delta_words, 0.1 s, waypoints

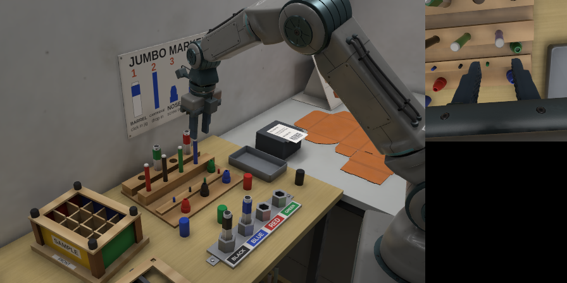R -36 505 951, -7 100 6, 67 0 75, 36. Camera 652, 0 49 87, 100 0 0

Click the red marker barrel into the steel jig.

R left 39 down 23 away 79 tipaway 0
